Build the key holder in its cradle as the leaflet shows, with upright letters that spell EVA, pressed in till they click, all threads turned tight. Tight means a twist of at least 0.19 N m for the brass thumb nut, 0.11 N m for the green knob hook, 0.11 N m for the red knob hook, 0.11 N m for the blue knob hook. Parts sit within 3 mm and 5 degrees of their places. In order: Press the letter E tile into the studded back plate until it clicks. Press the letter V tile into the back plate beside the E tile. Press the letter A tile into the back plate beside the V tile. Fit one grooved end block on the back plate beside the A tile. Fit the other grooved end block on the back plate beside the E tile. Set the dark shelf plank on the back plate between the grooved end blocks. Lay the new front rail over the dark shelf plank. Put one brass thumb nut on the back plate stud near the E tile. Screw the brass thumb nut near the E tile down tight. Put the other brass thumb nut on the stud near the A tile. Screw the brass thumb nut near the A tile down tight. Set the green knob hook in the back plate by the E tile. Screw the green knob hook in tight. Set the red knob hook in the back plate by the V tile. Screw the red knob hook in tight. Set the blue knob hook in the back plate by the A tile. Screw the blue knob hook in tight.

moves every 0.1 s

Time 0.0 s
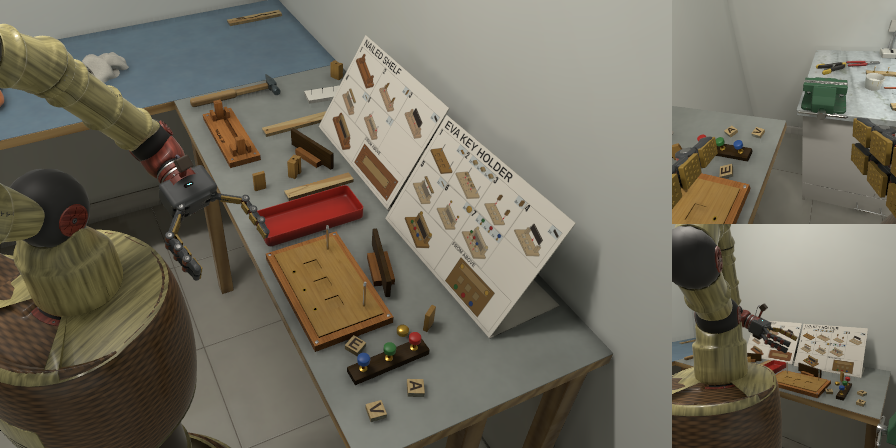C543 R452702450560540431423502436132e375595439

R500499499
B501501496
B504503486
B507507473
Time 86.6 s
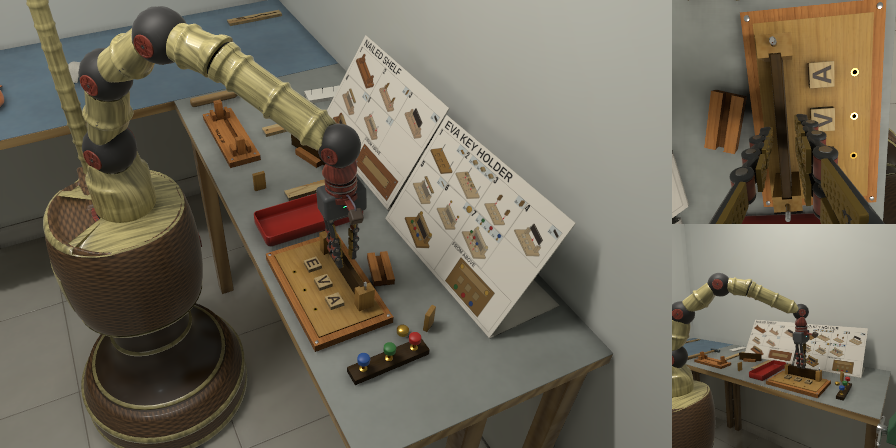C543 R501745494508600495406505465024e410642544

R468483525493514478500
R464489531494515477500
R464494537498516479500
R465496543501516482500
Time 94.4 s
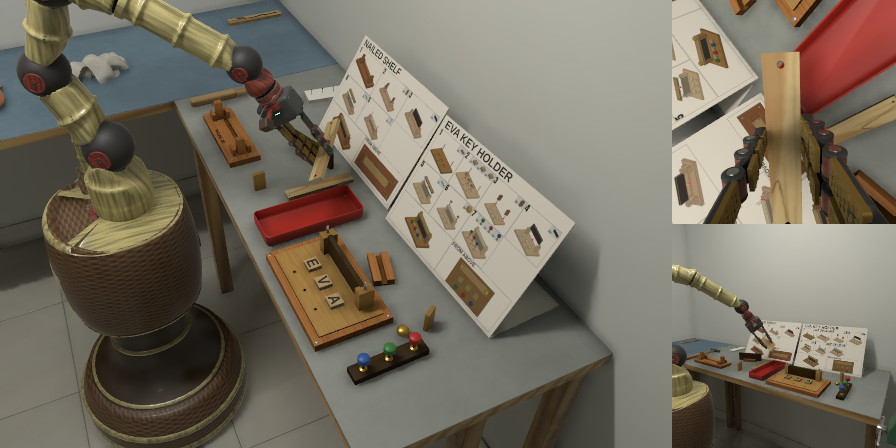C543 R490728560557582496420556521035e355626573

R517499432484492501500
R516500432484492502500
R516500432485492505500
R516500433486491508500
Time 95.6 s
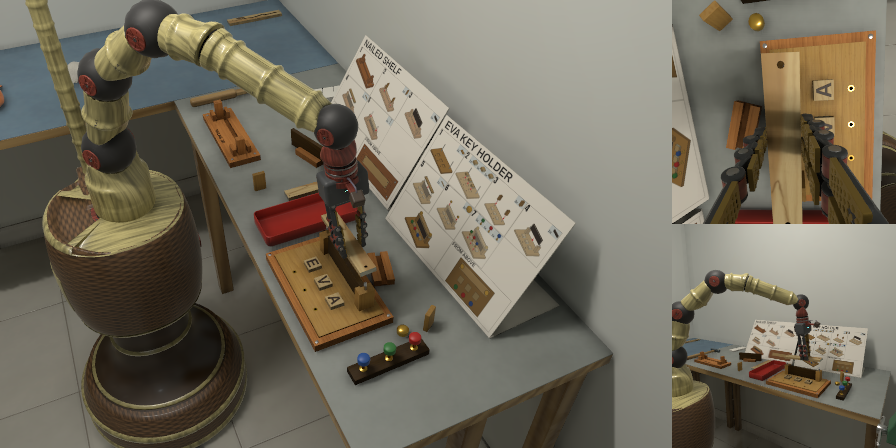C543 R506735488508600496408506461035e410640543

R498512498503499509500
R498503501501500503500
hold
R498498500
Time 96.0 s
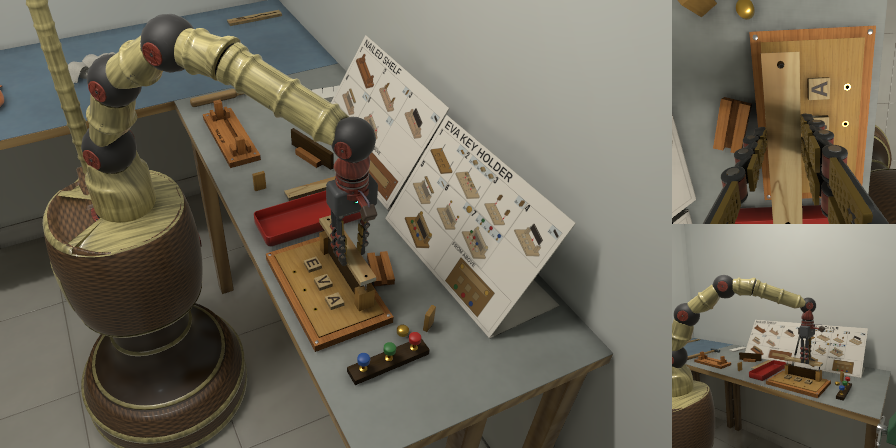C543 R505738488500600499408500460035e415644540

hold
hold
R499499501
R499499502
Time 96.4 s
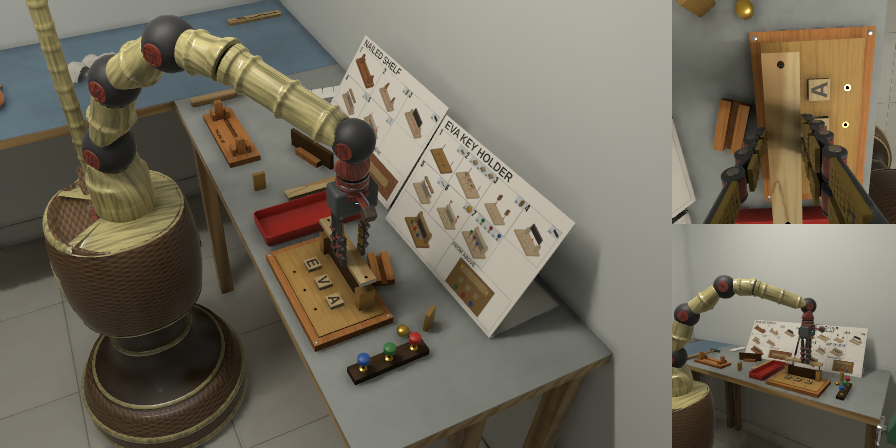C543 R506738488500600499408500460035e416644540

hold
hold
hold
R498499501
R498501501
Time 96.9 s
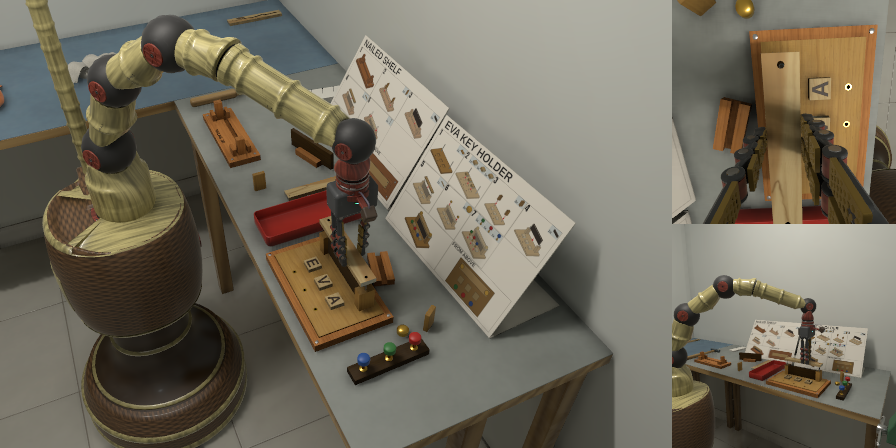C543 R506739488500600499408500460035e416644540

R498503501500499500500
R498503500
R498503500
R499503500
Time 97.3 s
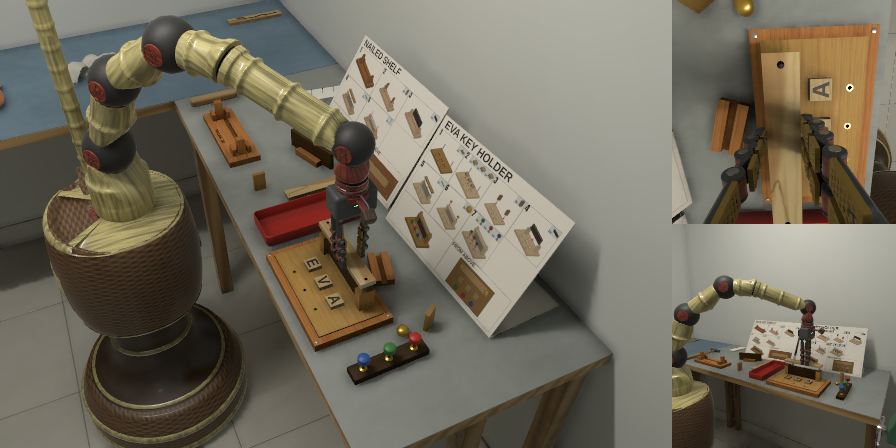C543 R505740488500600499409499459035e416645540

R499505500
R499504500
R499503501
hold
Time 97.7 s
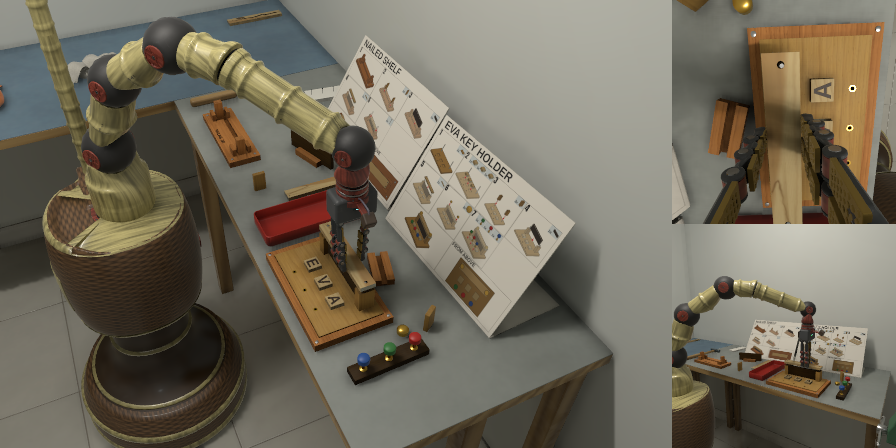C543 R505743488500600499409499460035e417645539

R499500501
R498501501
hold
R498501500
hold
R499501500
hold
R499502500
R499503500
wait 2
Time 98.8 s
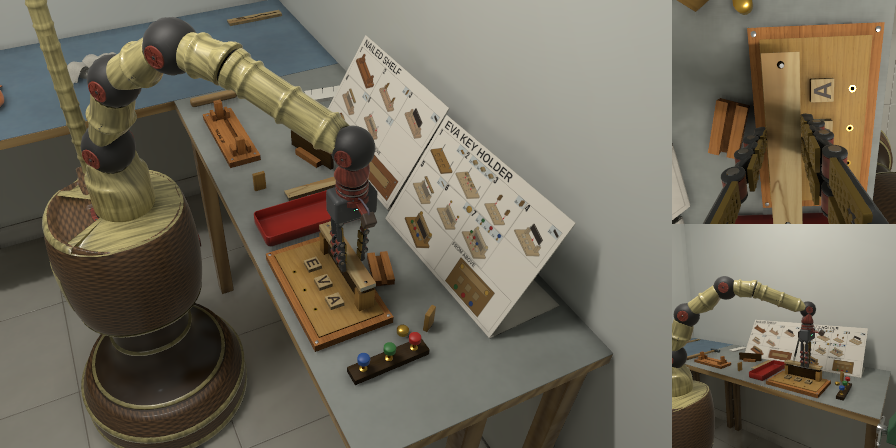C543 R505743488500600499409500459035e417646539

R498501501
R498499501
R498499501500501500500
R498500501
hold
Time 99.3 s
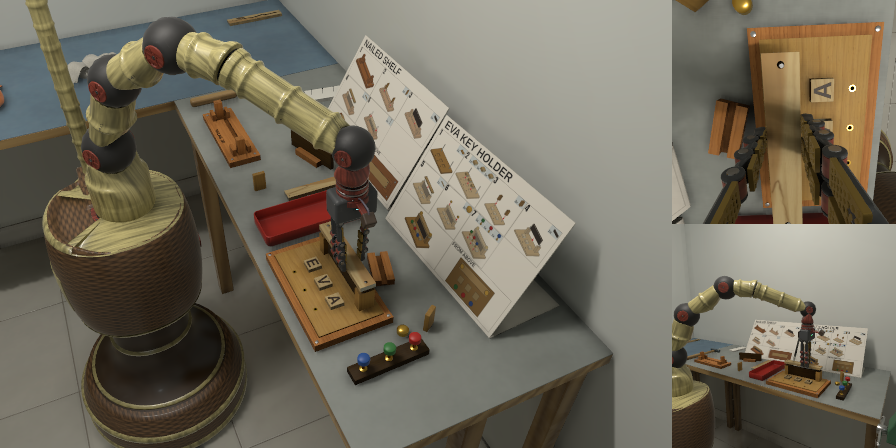C543 R505743488500600499408500460035e417645539

hold
R498500500
hold
hold
R499500500
hold
R499500501
hold
hold
R498501501
R498502501
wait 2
R497501501
R497499501
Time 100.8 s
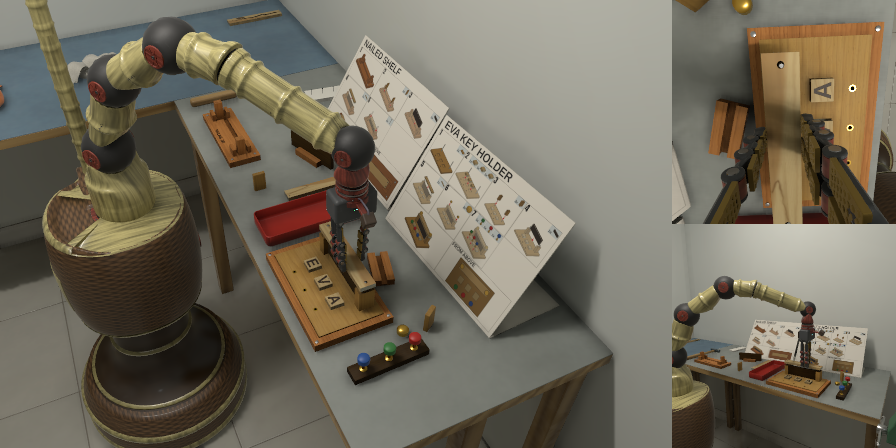C543 R505743488500600499408500460035e417645539

R496499501500500500500
R497500501
hold
R499497500
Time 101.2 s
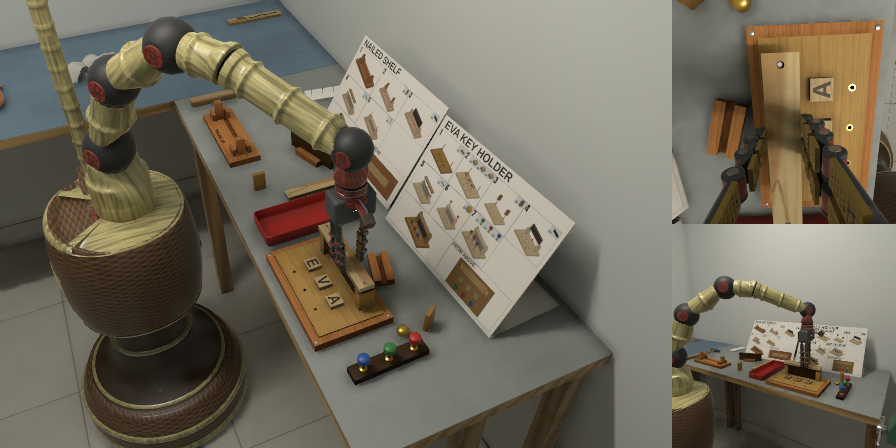C543 R505743488500600499408500460035e416645539

R499497499
hold
R500498500
hold
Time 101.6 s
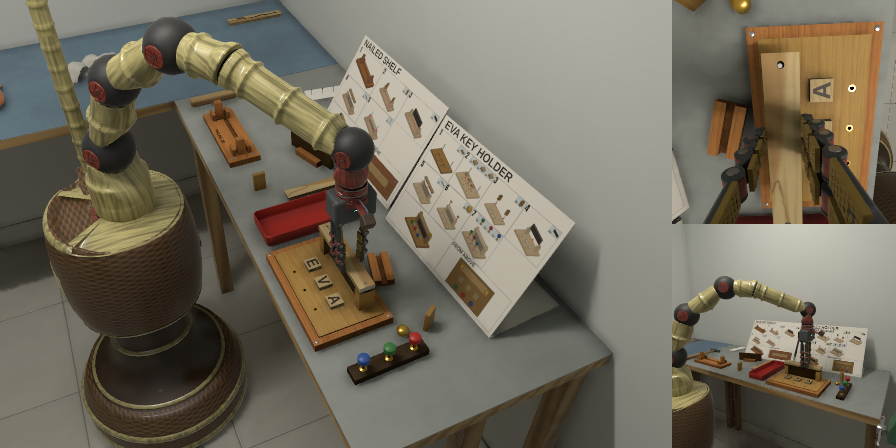C543 R505743488500600499408499460035e416645539

hold
R500498501
hold
R500498502
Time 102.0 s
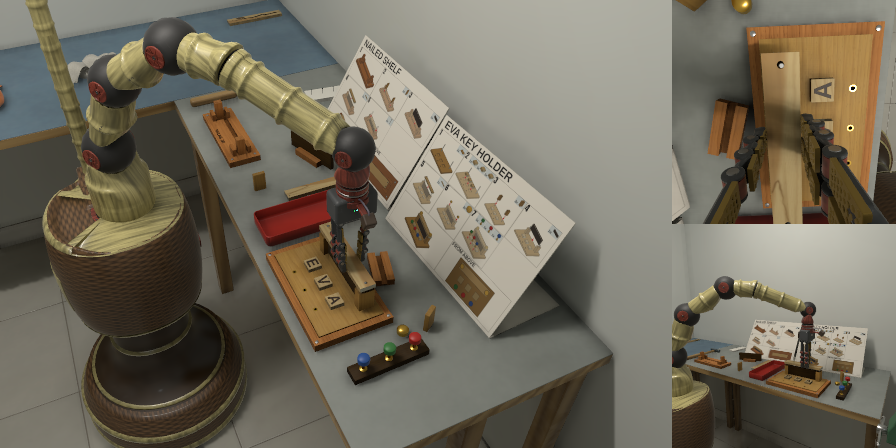C543 R505743488500600499408499460035e417645539

R499498502
R498498502
hold
R497498501
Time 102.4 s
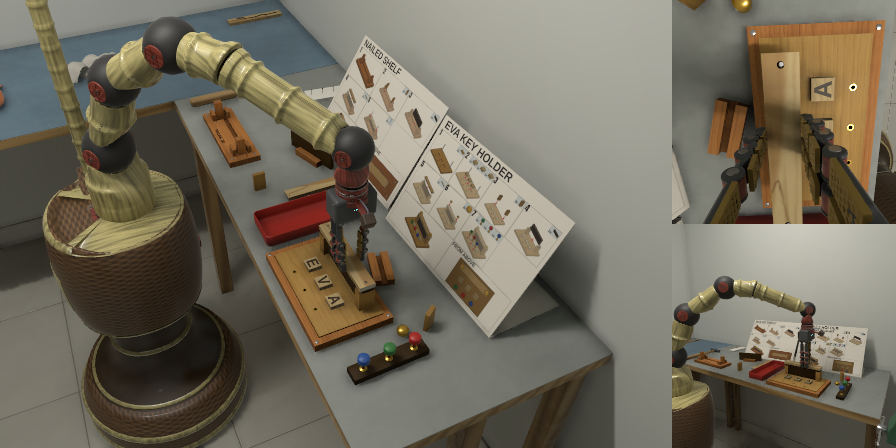C543 R505743489500600499408499460035e416645540

R498499500
R499500499
hold
hold
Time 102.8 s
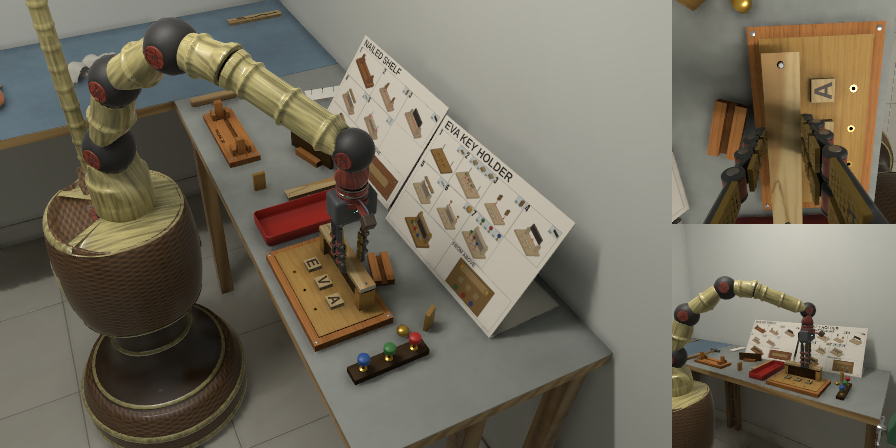C543 R505744488500600499408500460035e417645539

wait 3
R498498501
R497497501
hold
hold
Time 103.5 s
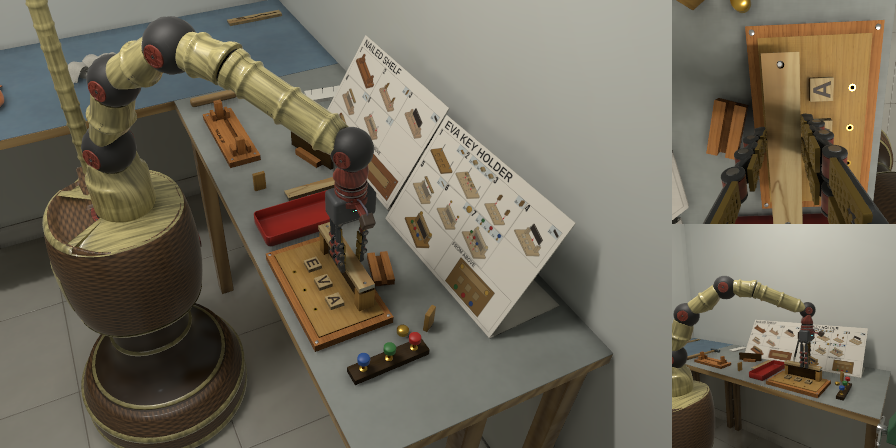C543 R505743488500600499408500460035e416645540

hold
R499501500
R499503500
R498504501
R498503501
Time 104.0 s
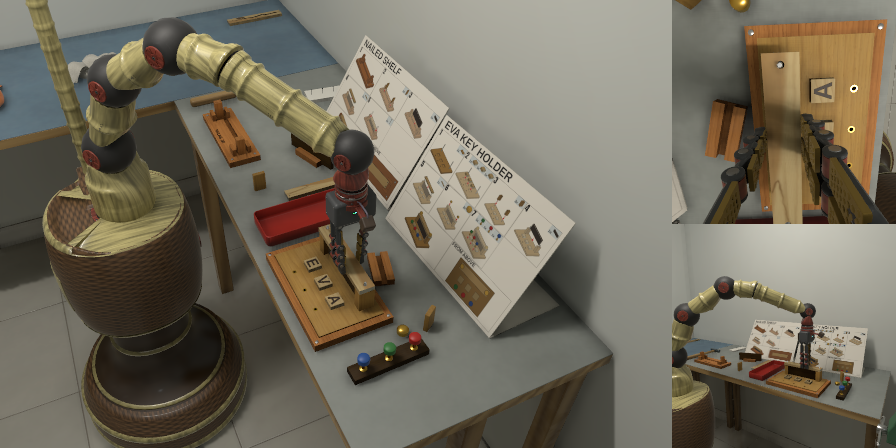C543 R505745488500600499408500460035e416646539

R498502501
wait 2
R498499501
R497498501500500500513
hold
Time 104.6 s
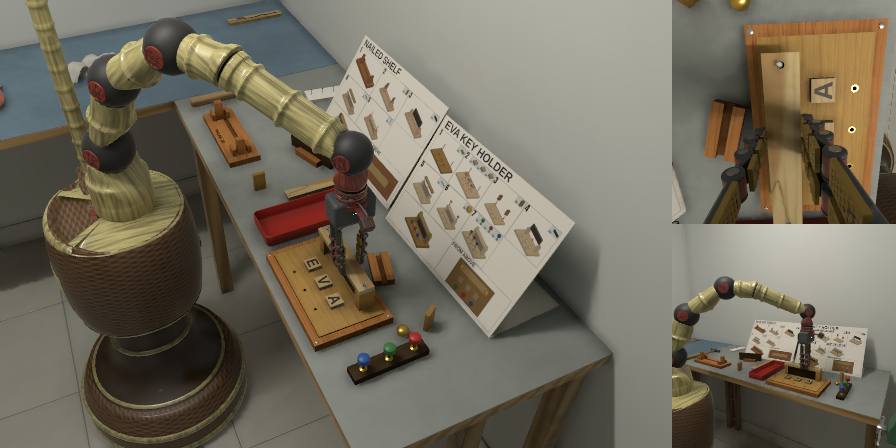C543 R505746488500600499408500460035e416645539

hold
hold
hold
hold
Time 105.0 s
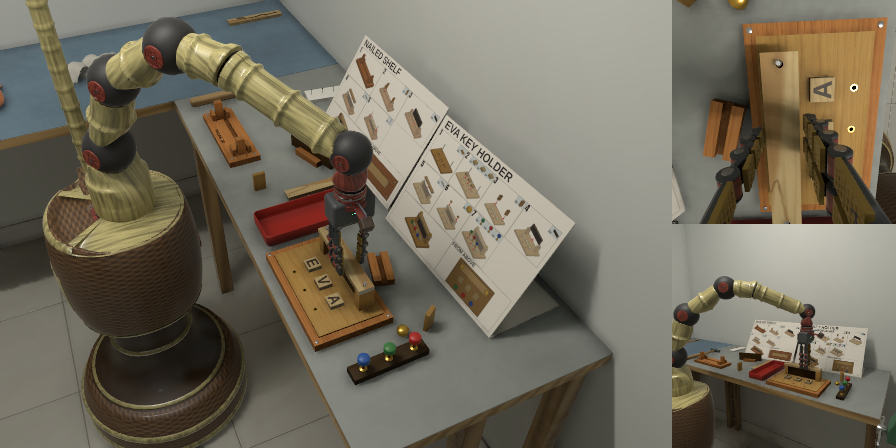C543 R504746488500600499408500460045e416645539

R499498500
hold
hold
hold
R497486501500500500496
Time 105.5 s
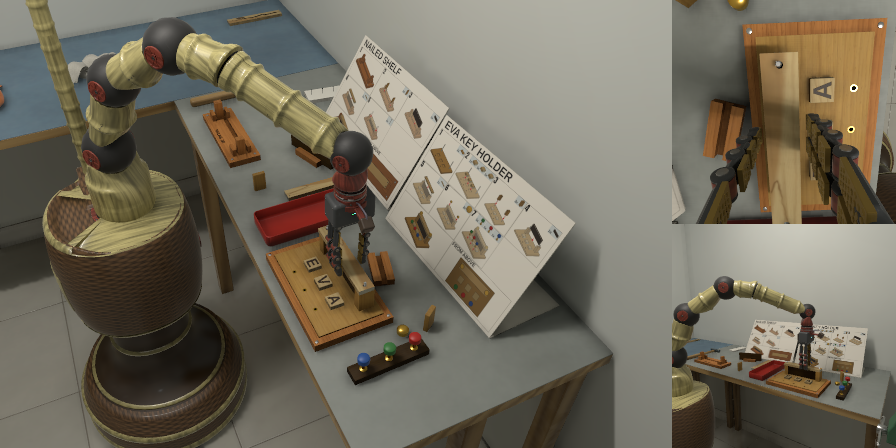C543 R505746488500600499408500460048e416645539

R495474501499500498500
R490460499496500491500
R484455501492500485500
R476456510489500479500e437461534
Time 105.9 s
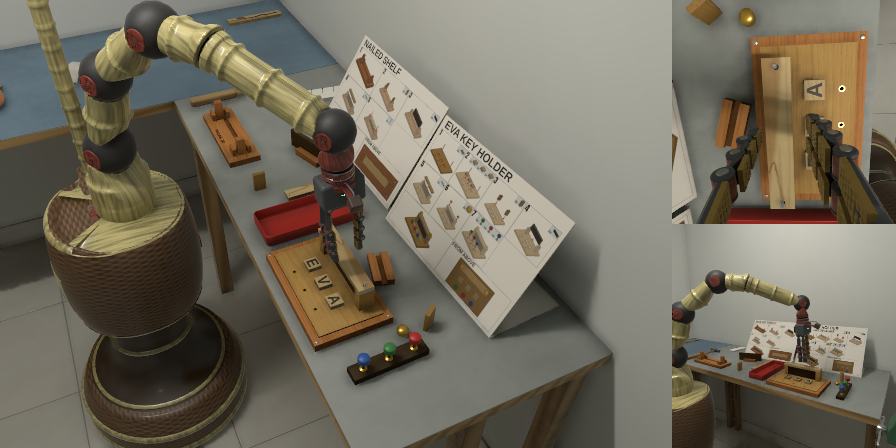C543 R501732488511599493409508460046e404637545

R472465521488500476500
R472474536490501477500
R474482549494501480500
R478487559498501484500
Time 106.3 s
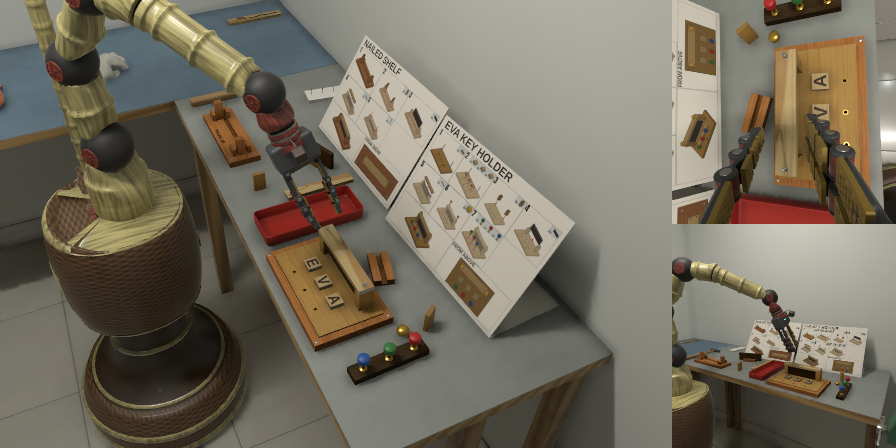C543 R490720502542588479415531458044e374625564

R481491563502500487500
R484493566506500491500
R486495568508500494500
R489496569510500496500
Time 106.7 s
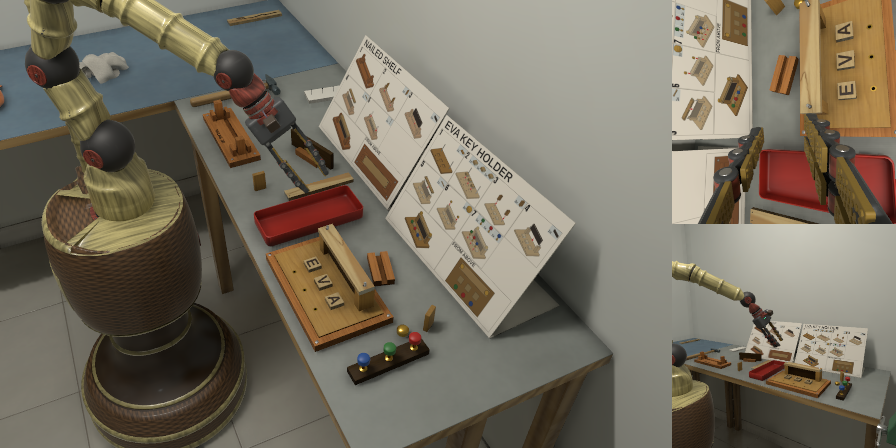C543 R484717530555581483420546460044e353624575

R490497569511500498500
R492497569512500499500
R494498569512499500500
R496499570512499500500
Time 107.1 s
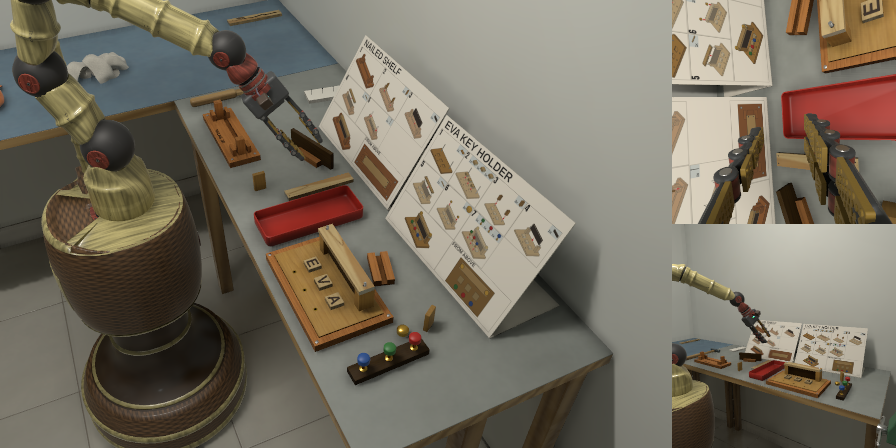C543 R481716559558581494422554468044e343625575

R498500570512499500500
R499500570512499500500
R500501569512499500500
R502502570512499501500
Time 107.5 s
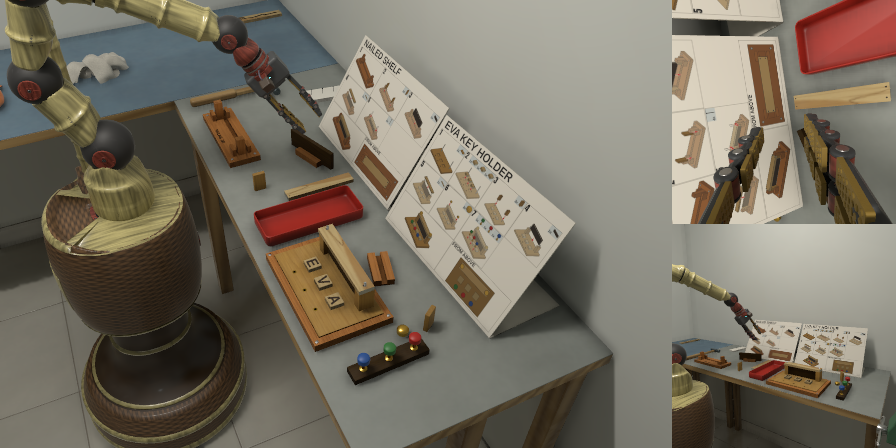C543 R481717588559580506422559477044e343625571

R503502570512499502500
R505503570511500503500
R506504569510500504500
R508506569509500506500
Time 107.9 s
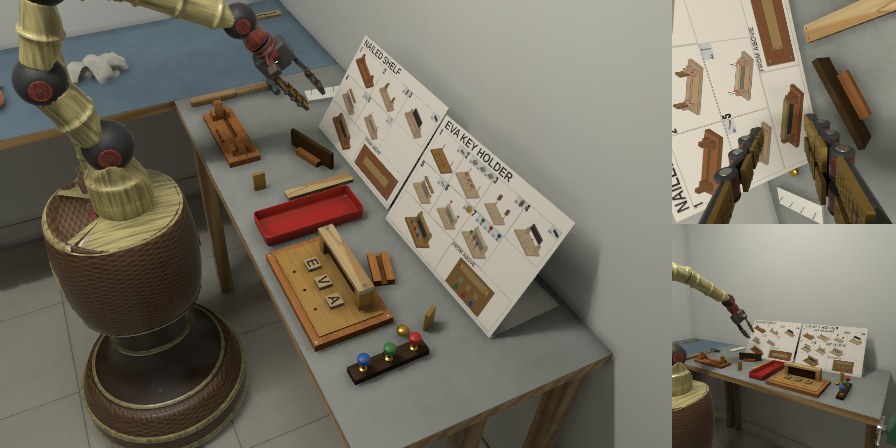C543 R484719618557580518421559486044e353624571

R509507569507500508500
R511509568504500511500
R513511566502500512500
R516516562499501515500
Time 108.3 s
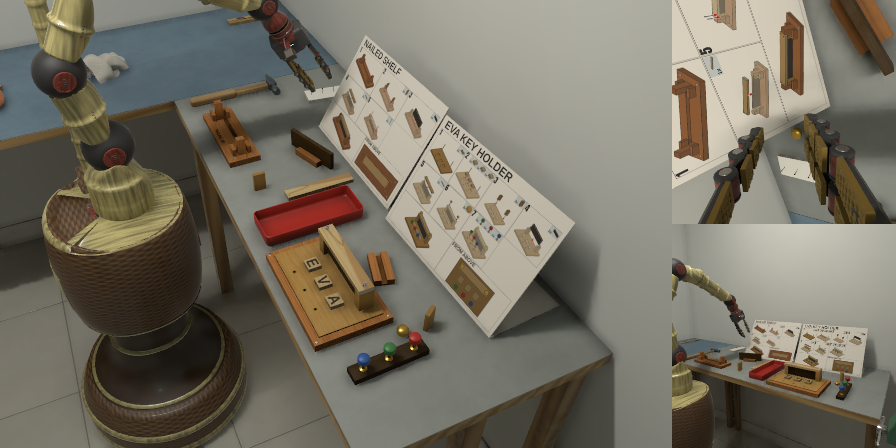C543 R488724646545586522413548490044e372625581

R518520558496501517500
R521527549492500518500
R521533539490500519500
R518541527490500518500
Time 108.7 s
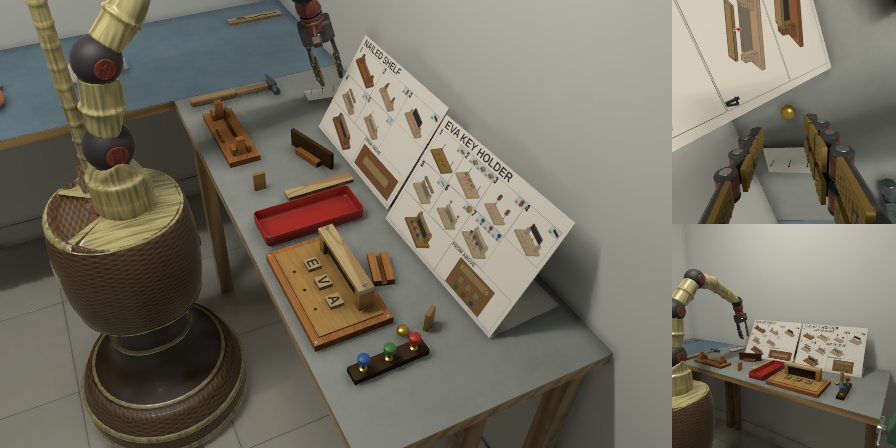C543 R497735667521597511403522488044e399634602

R515548517491500515500
R510546507493500510500
R505538502497500505500
R501522499499500501500
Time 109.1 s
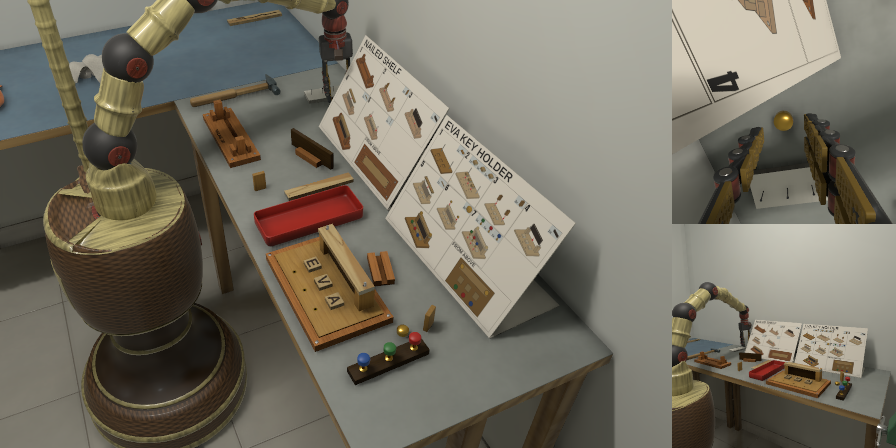C543 R502755673504600500401504487044e417648614

R499508498
R499500499
hold
hold
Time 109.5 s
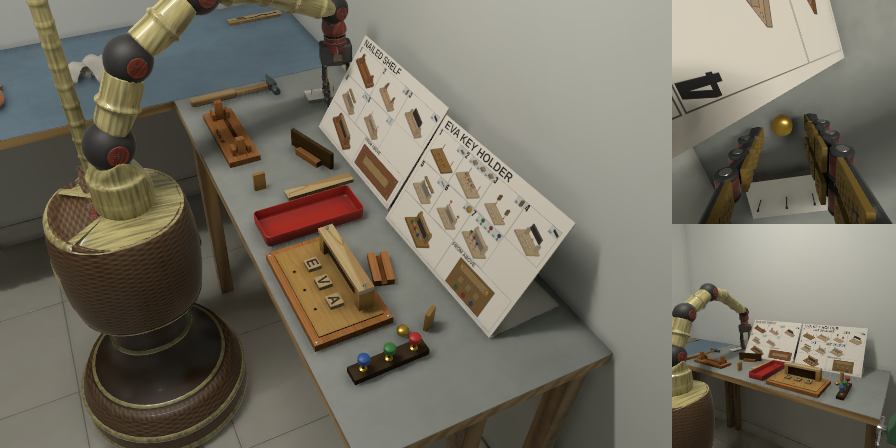C543 R502757672504600500401504487044e417650615

Re502509500
hold
hold
R499501499500503501494
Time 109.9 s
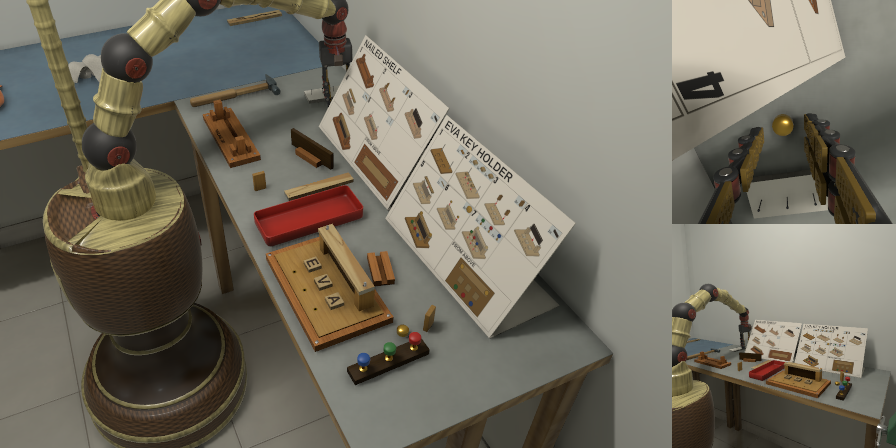C543 R502757672505600500401504487044e417650615

R500506499500506502500
R501509499500510503500
R502509498500512503500
R501510498500509502500
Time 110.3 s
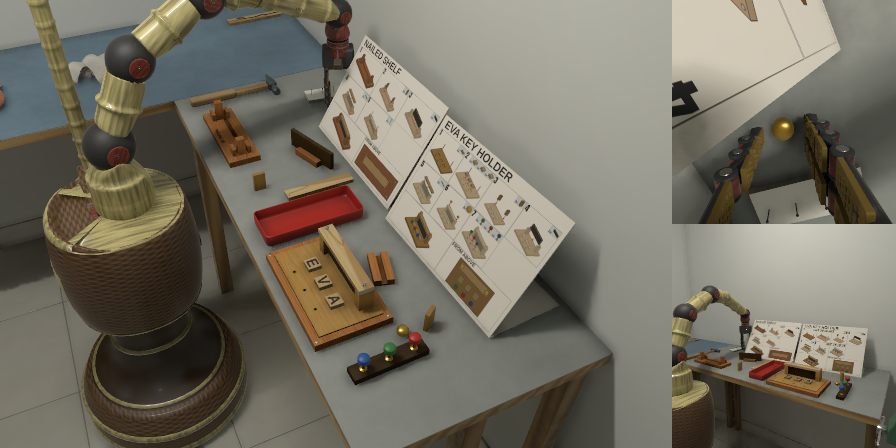C543 R502761672501600500400501500042e420653616

R500510499
R499506499
hold
hold
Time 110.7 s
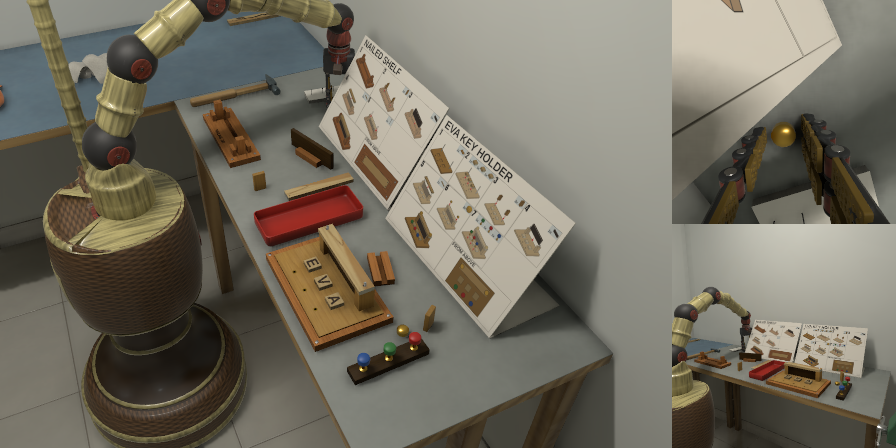C543 R502765672500600500400500503038e421654617

R499498499501500500462
hold
hold
hold
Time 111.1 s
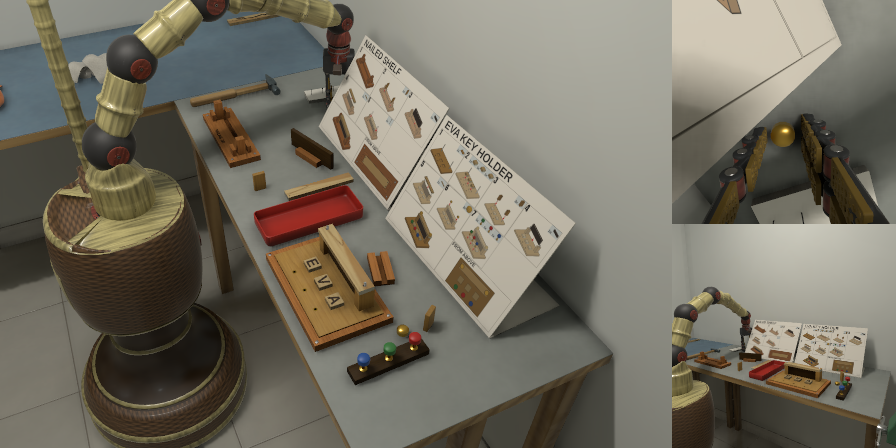C543 R502765672500600500400500503035e421654616

hold
hold
hold
hold
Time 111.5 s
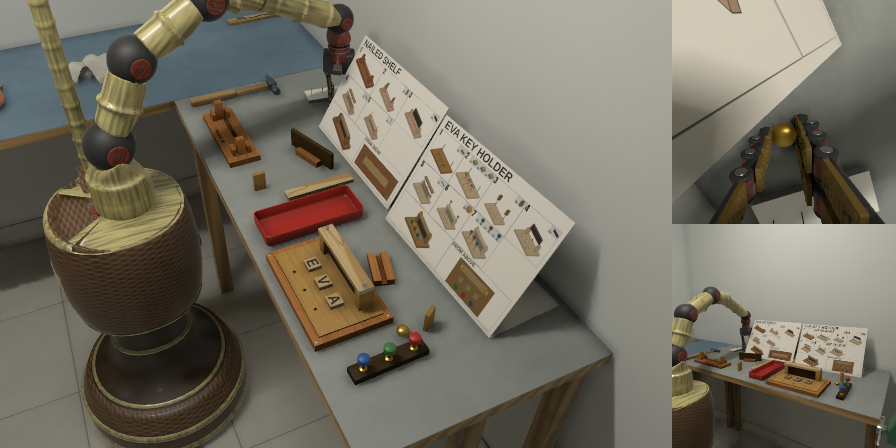C543 R502765672500600500400500503025e421654616

hold
hold
hold
R500498498
R500498497
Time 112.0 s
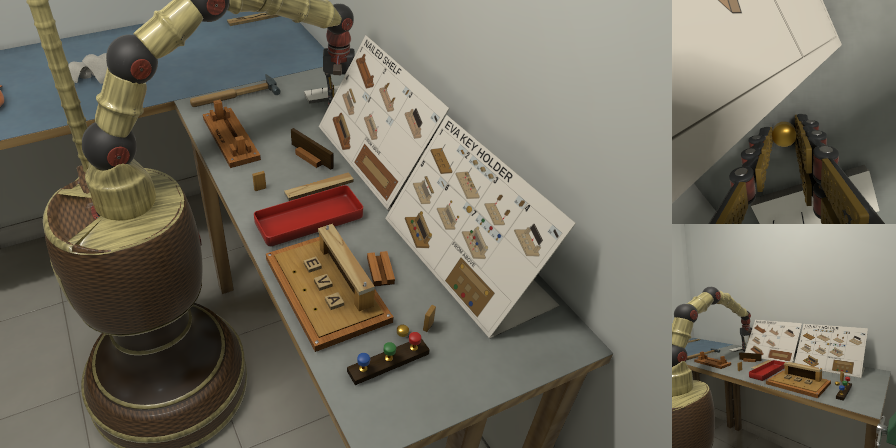C543 R502765672500600500400500503024e421654616

hold
R500498498
hold
hold
R499486498
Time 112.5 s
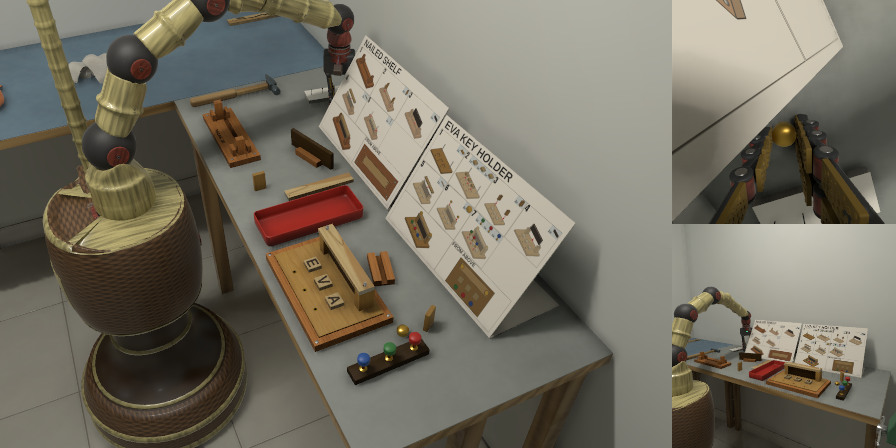C543 R503765672500600500400500503024e421654616

R498474497501500499500
R494459493504498495500
R489453488507497490500
R483453479509495484500
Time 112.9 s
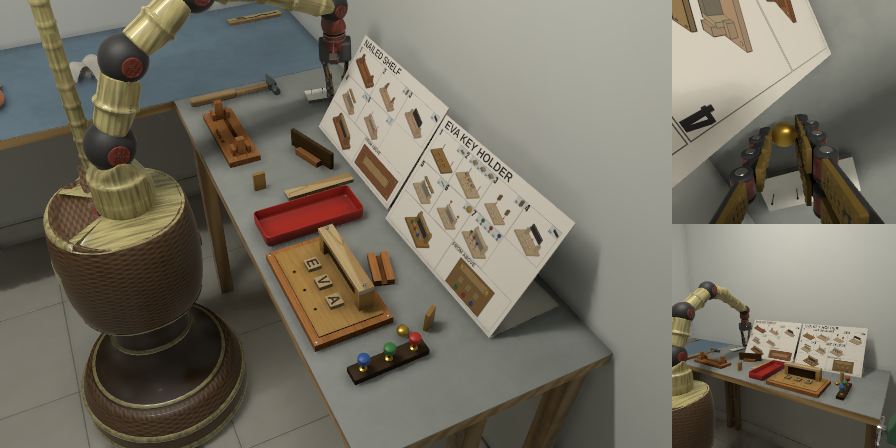C543 R501751670507600506400507501024e412644610

R478460469510493481500
R476470460510492480500
R478476454508493481500
R480481448504493483500
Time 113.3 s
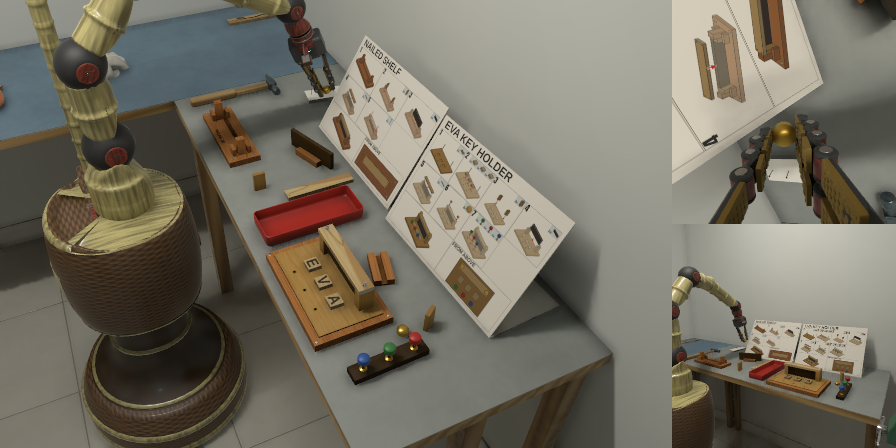C543 R491737655534591521407536494024e385630590

R481484443501493485500
R482487439498494487500
R483489436495495489500
R485491435492496491500
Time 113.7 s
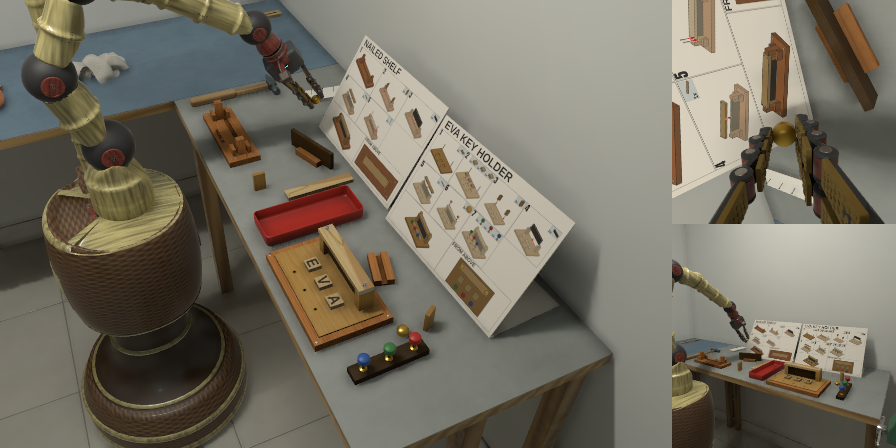C543 R483731630550583524417554485024e362626575

R487493434490497494500
R490494433489497496500
R492494432488497498500
R493495432487497499500
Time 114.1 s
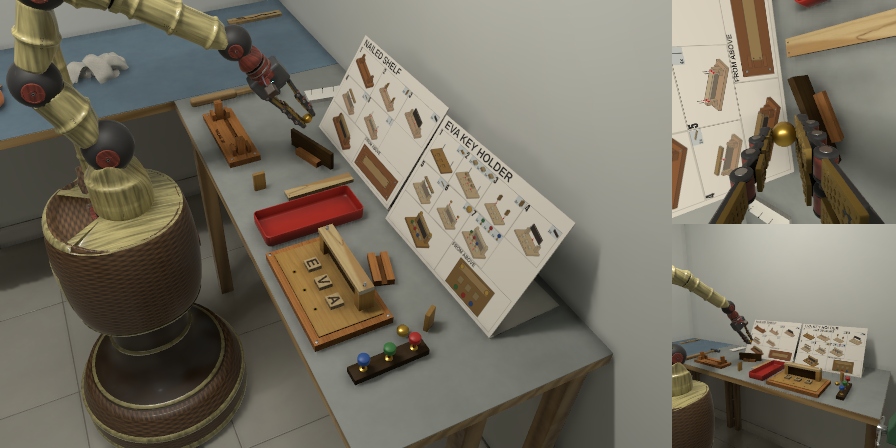C543 R478729603555582516423557472024e347626571

R495495432487497499500
R497496432487498499500
R498496431486498499500
R501497431486498499500
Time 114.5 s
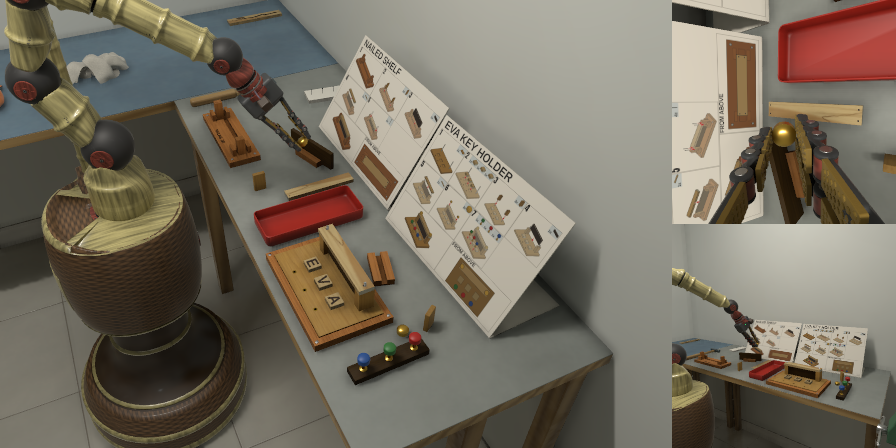C543 R476728578556583506425553460024e341627573

R503497431486497500500
R505498432486497502500
R507499432486497505500
R511499433488496508500
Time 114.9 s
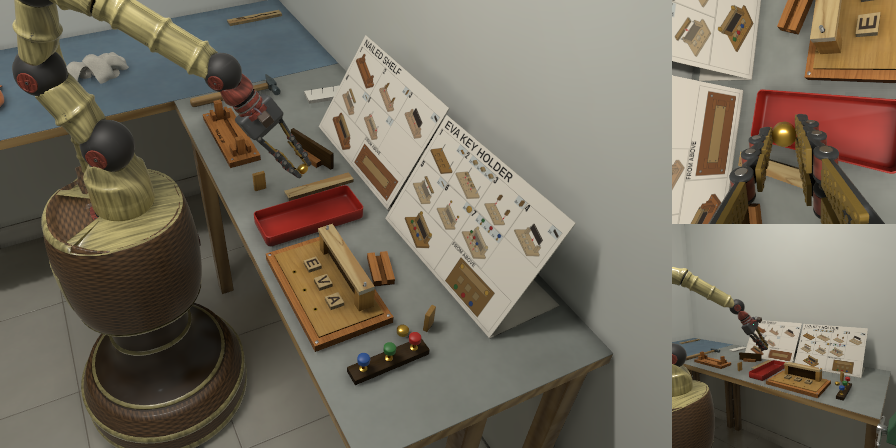C543 R477728547554584491427542446024e347626576

R514501434490495512500
R518503440494494518500
R522505447498493522500
R527508459502492526500
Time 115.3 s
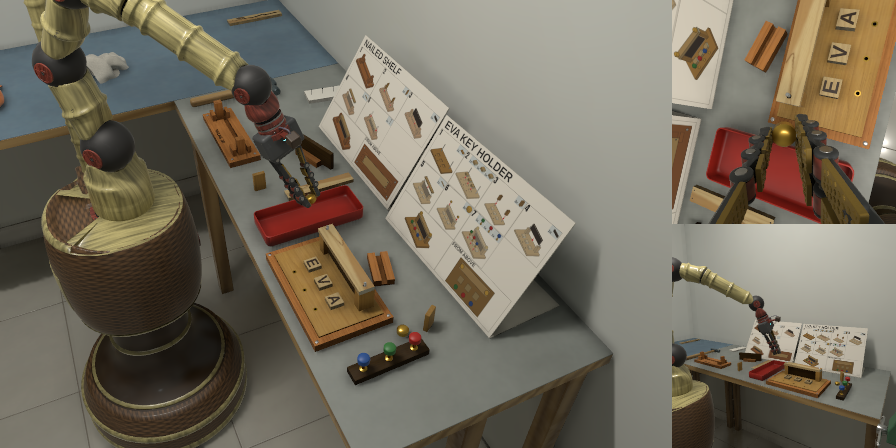C543 R484730522534593489426520436024e370625568

R528512473505492528500e587521463
R522515487506494524500e574527471
R513517496505497516500e552524481
R505510501503499508500e529514490
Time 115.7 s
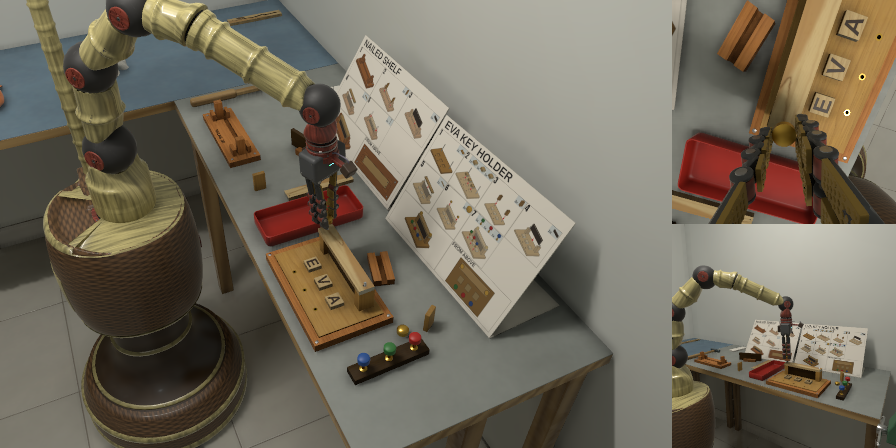C543 R493737514502600499428500430024e399634555

Re514506496
hold
hold
hold
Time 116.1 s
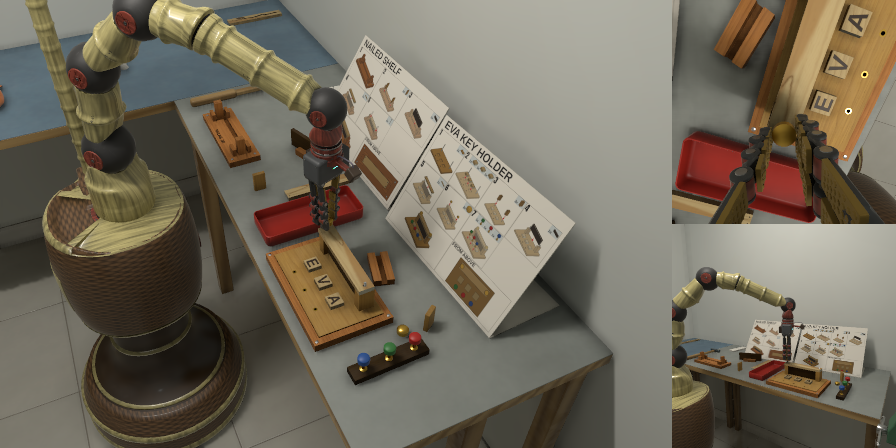C543 R493738515499600500428500430024e401635554

hold
R499499501
R499498502
R499498502
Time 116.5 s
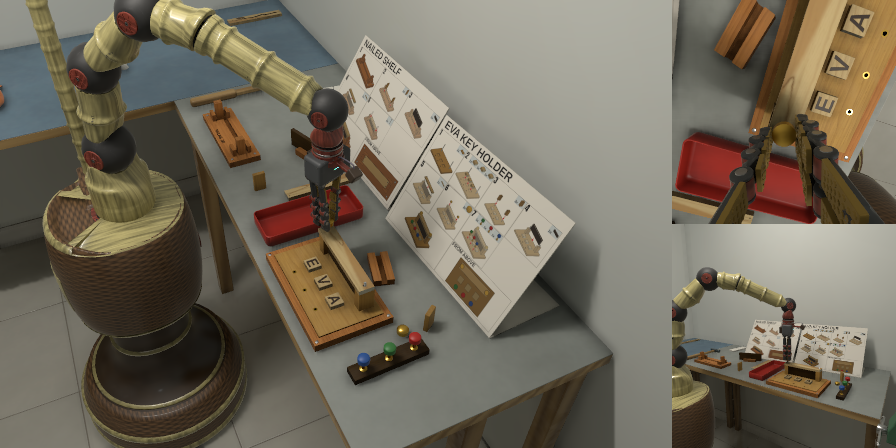C543 R494738515499600500428500430024e401635554

hold
hold
R501497499504500504500
R502496497507501507500
